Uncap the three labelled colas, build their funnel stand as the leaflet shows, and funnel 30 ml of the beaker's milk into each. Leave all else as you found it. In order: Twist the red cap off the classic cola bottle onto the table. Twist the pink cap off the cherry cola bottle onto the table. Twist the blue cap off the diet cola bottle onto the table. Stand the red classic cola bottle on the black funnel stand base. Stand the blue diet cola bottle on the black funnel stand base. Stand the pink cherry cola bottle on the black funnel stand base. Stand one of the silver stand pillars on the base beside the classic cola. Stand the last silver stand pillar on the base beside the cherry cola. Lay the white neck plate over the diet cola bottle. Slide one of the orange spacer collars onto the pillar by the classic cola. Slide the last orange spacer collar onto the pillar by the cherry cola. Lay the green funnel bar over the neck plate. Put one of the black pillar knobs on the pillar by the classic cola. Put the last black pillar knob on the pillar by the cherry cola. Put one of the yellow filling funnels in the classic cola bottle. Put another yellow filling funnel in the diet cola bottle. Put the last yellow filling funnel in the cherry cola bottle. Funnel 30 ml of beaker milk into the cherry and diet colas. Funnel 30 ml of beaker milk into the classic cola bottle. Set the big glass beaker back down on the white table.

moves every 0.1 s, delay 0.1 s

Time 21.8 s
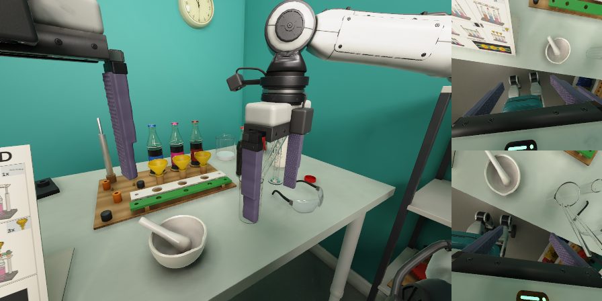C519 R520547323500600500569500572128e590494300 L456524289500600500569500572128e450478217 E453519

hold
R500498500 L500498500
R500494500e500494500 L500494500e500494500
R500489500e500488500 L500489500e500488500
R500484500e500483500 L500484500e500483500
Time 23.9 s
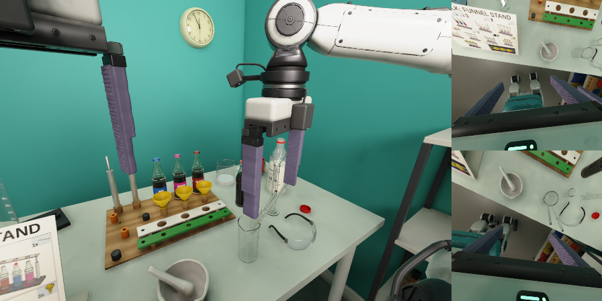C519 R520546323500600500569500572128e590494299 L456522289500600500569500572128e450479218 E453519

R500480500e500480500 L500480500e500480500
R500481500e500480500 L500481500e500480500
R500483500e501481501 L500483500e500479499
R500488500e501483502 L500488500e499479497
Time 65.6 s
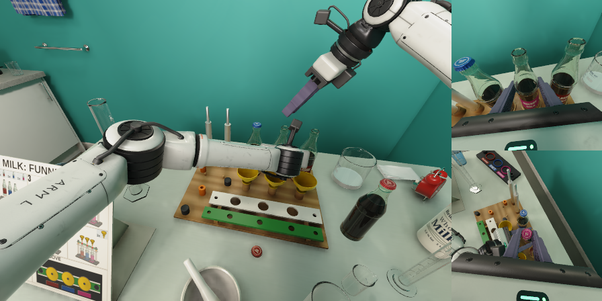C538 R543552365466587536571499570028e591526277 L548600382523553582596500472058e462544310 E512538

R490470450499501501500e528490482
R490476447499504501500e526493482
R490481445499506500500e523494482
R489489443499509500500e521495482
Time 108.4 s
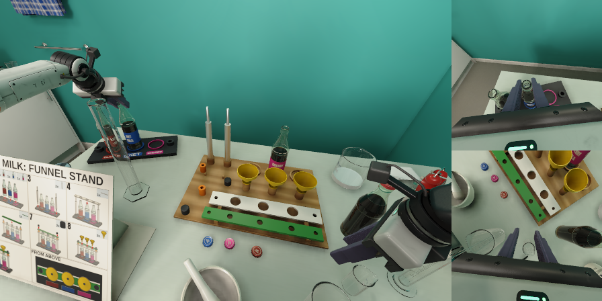C538 R560601294485596522582500557042e627519232 L399576423495570571600500506026e395529301 E512538

L500503499
hold
hold
L501501500500500500520
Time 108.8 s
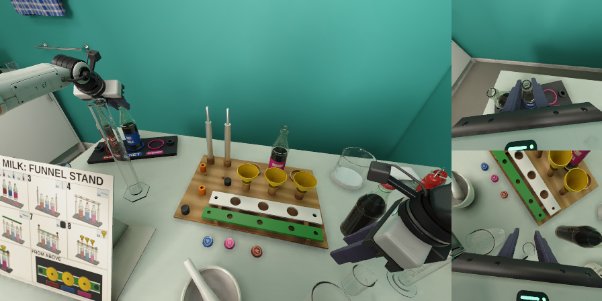C538 R560601294485596522582500557042e627519232 L399577423495570571600500506026e394529301 E512538

hold
hold
hold
hold
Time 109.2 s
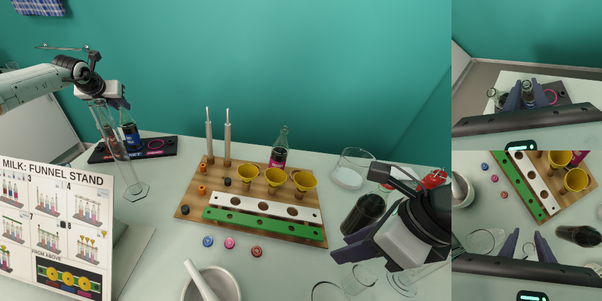C538 R560601294485596522582500557042e627519233 L399577423495570571600500506046e394529301 E512538

hold
L499500500
hold
hold
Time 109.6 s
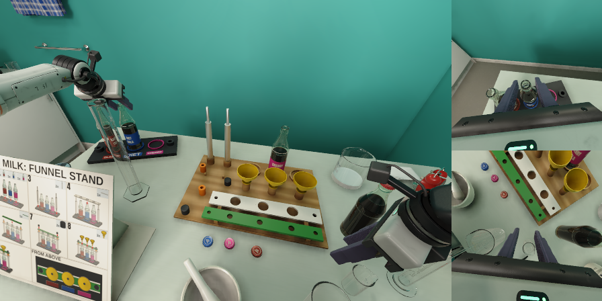C538 R560601294485596522582500557042e627519233 L399577423496570571600500506046e394530301 E512538

hold
hold
hold
L500501500
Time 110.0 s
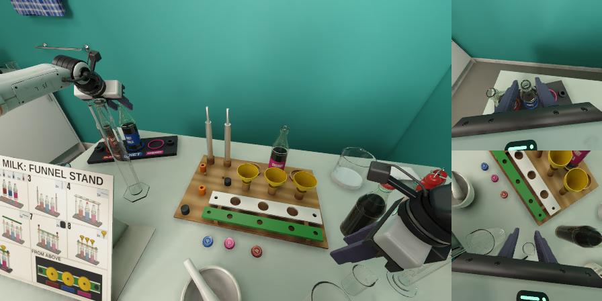C538 R560601294485596522582500557042e627519233 L399577423496570571600500506046e394530301 E512538

hold
hold
hold
L500496497
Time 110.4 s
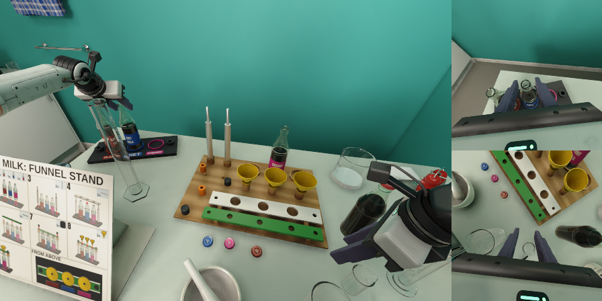C538 R560601294485596522582500557042e627519233 L399578423496570571600500506046e394530301 E512538

L500492492
L501486486
L502481481499500500510
L507476477496502500500
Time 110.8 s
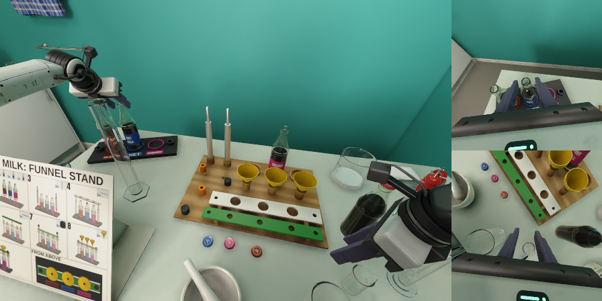C538 R560601294485596522582500557042e627519233 L399572418495571571600500506046e389527296 E512538

L515475475492505500500
L530476473488507499500
L544478472485508499500
L553482472487507500500
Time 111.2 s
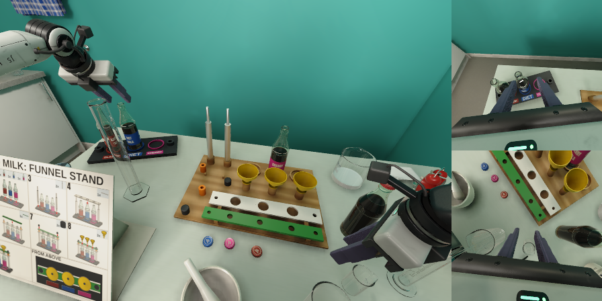C538 R560601294485596522582500557042e627519233 L411561406502581559600500497056e389520295 E512538

L556487474491506500500e513483505
L556492476494505500500
L557495478497504500500
L558498480499503500500
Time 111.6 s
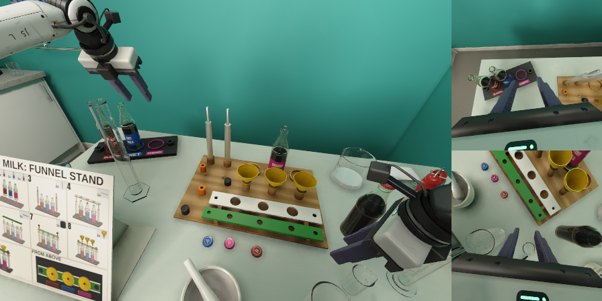C538 R560601294485596522582500557042e627519233 L436557395505586551599500490056e394514297 E512538

L557500480500503500500
L557501482501503499500
L558503484502503499500
L558505484503503499500e521492509
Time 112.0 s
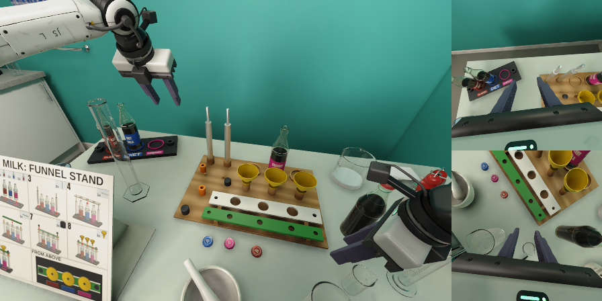C538 R560601294485596522582500557042e627519233 L461558386507585552599500486056e401512301 E512538

L558505485504504499500e523492509
L558506486505504499500e526495510
L559508488505504499500e530497511
L559508488505505499500
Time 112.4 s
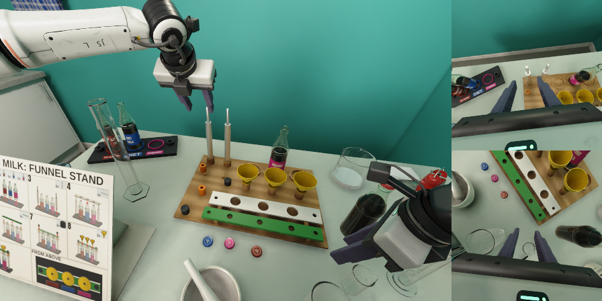C538 R560601294485596522582500557042e627519233 L487560379511581558598501481056e413509305 E512538

L559508489505506498500
L559509490505506498500
L559510491505506498500
L560510492505508498500
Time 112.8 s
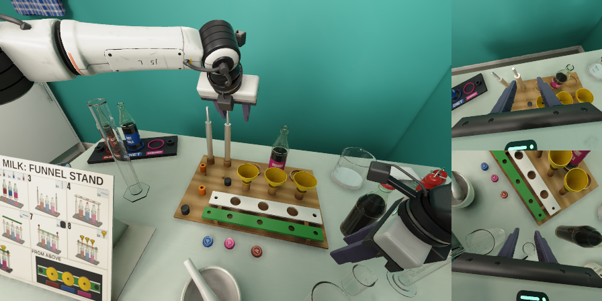C538 R560601294485596522582500557042e627519233 L513564375518576563596500472056e430510309 E512538

L559510492505509498500
L557510494504509498500
L552510496503509498500
L537508498503507499500
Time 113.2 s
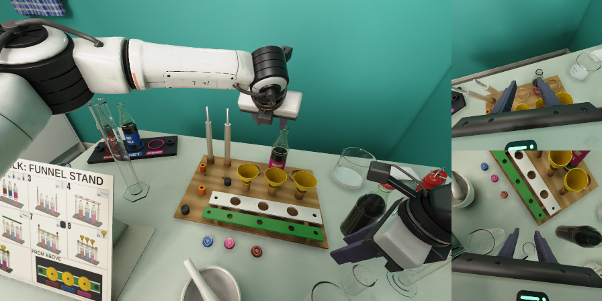C538 R560601294485596522582500557042e627519233 L538569371528572564591500460056e447514310 E512538

L520505499502505499500
L508502500
hold
hold
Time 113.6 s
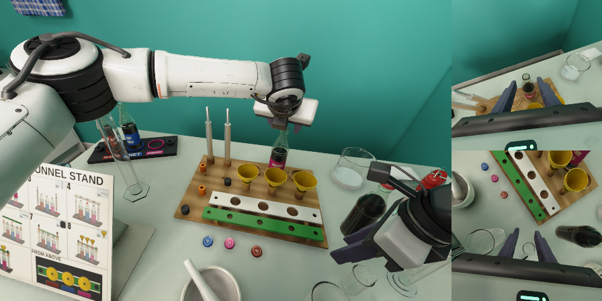C538 R560601294485596522582500557042e627519233 L544570371532571563590500456056e450516310 E512538

hold
hold
L501502503
L502506507
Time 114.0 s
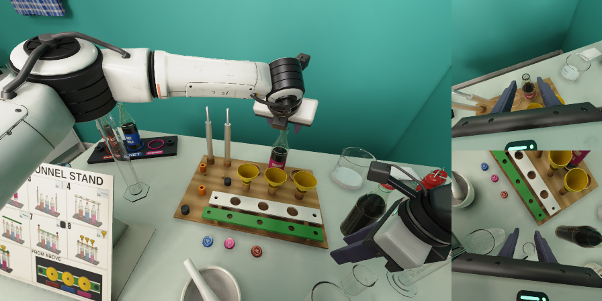C538 R560601294485596522582500557042e627519233 L544571372532570564590500456056e450516310 E512538

L505511512
L507514516500500501500
L507516515
L506514513
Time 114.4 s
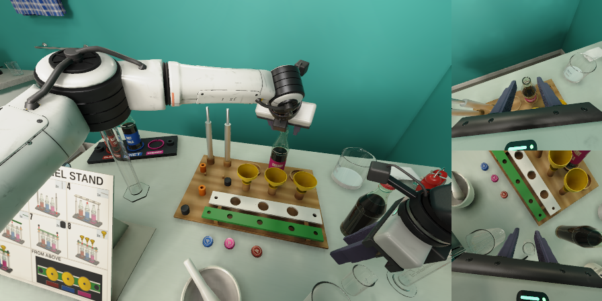C538 R560601294485596522582500557042e627519233 L547576378531571563590501456056e455521310 E512538

L504510509
L502505505
hold
hold
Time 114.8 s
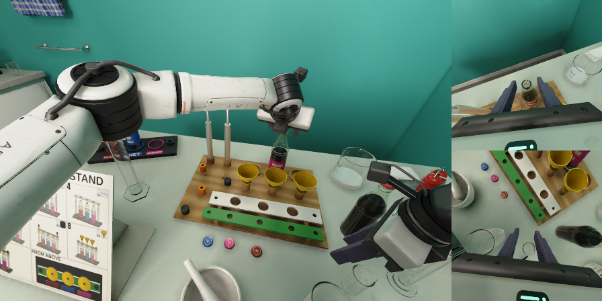C538 R560601294485596522582500557042e627519233 L548579380531571563590501456056e458523310 E512538

L500500500500500500460
hold
hold
hold
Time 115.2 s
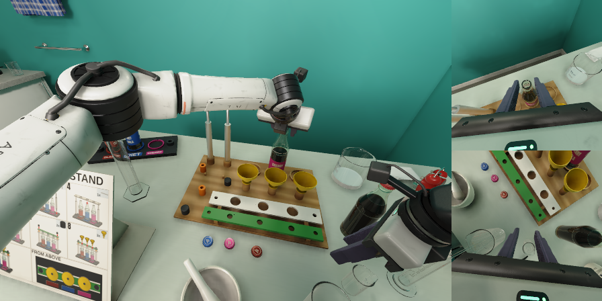C538 R560601294485596522582500557042e627519233 L548579380531571563590501456027e458523310 E512538

hold
hold
hold
hold
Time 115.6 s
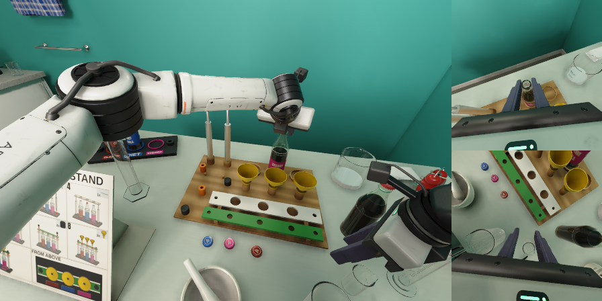C538 R560601294485596522582500557042e627519233 L548579380531571563590501456026e458523310 E512538

L500495500
L500489500
L499480502500499499500
L496475504
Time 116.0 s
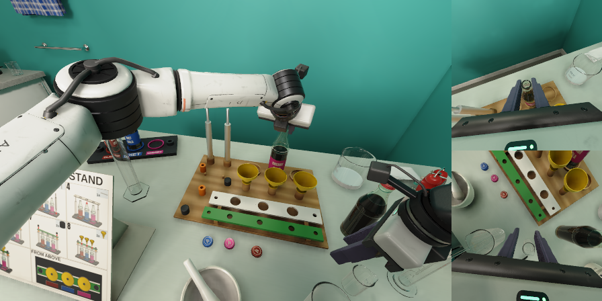C538 R560601294485596522582500557042e627519232 L548576380531571563590500456026e458522310 E512538

L483476514501497500500
L470481525501494500500
L462485531501493500500
L460486530501492500500
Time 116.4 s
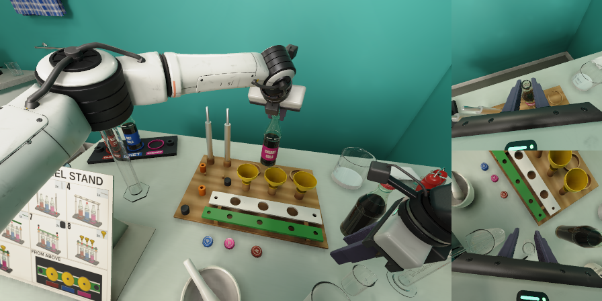C538 R560601294485596522582500557042e627519232 L537568390526571565593500463026e453519310 E512538

L458486529501491500500
L456488527500490500500
L454489526500490500500
L454491524501490500500
